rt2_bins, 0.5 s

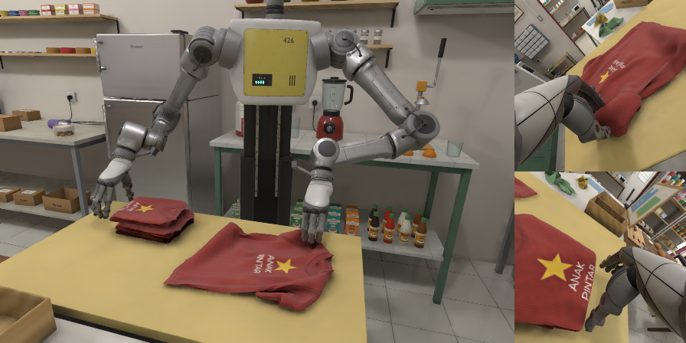R 320 -503 52, 0 0 -100, 90 -43 0, 104, tips 9 -10 133, 25 113 135, 6 113 136, -12 113 131. L 482 68 37, 0 0 -100, -94 33 1, 41, tips 14 -22 134, 25 -78 136, 7 -80 135, -11 -80 131. Base. Camera 1266 -140 472, -95 7 -31, 7 100 2

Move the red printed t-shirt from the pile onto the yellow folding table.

0 132 136 128 128 128 128 0 128 128 128 128 128 128 128 128 128 128 128 128 128 127 127 128 128 128 196 129 123 128 128 136 128 128 134 128 128 134 128 128 128 128
